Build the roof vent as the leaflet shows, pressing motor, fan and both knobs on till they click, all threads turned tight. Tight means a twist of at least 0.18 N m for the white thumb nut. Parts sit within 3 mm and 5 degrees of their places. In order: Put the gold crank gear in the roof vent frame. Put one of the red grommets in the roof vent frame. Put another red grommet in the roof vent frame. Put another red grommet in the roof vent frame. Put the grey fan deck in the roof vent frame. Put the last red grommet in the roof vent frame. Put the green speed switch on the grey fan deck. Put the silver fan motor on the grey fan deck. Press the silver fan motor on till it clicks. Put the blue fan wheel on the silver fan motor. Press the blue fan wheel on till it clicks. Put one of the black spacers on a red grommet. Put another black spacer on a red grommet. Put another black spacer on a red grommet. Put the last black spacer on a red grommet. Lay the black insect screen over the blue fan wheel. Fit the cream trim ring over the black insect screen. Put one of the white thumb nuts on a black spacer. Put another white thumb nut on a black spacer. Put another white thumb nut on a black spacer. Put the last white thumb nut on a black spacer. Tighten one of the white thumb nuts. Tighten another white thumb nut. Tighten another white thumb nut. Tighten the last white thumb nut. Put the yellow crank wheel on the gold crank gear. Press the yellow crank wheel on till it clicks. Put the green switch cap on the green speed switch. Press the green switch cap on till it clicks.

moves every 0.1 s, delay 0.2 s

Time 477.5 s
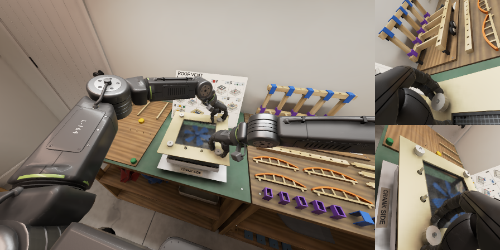C543 R527599321501600500436500577034t513516605i520561605m506563605r492534556l482533550e605534270 L535598364500600500406500467037t512483604i520435606m505433606r492467555l482467550e447543324

L507501537i500499500
L497502533
Ri501502501 Lt494495500
Lt492490499m500499500
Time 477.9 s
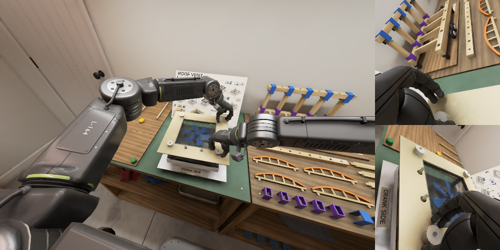C542 R527599321500600500436500577033t513517604i520563605m506563605r492534556l482533550e605534270 L541598367499600499405499468038t518488605i520438605m505438605r492467555l482467550e456546324

Lt497493499
Lt500498500
Ri501503501 Lt501501500
Ri500503501
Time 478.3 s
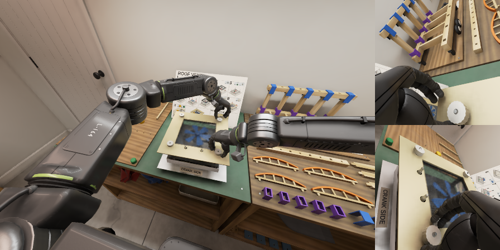C543 R527599321500600500436500577034t513516604i520562605m506563605r492534556l482533550e606534270 L540598372500600499405500468033t511483604i520437605m505437605r492467555l482467550e457548324

hold
Rt497497500i500504501 L492500499
L478500496e475493501
L474500490
L482500481
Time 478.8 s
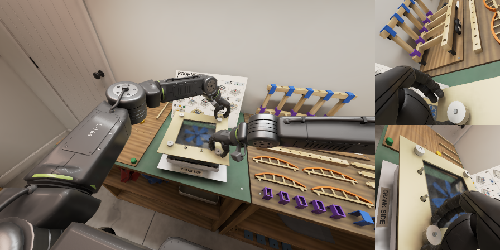C543 R527599321500600500436500577034t513516604i520562605m506563605r492534556l482533550e605534270 L539598372500600500405500467034t512484604i520437605m505437605r492467555l482467550e455548324

L496501473
L506501468
L516501473i501505500
Rt497498501i501505502 L526501489i501506500m501503500
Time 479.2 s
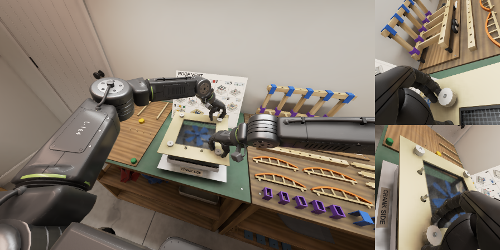C543 R527599321500600500436500577034t513515604i520562605m506563605r492534556l482533550e606534270 L534598367500600500406500467037t512484604i519432605m505437605r492467555l482467550e448544324

L525500511i500502500m501506499
L514501532
L494502535i500499500m500501500e513512500
L473501524t499499500m500499500
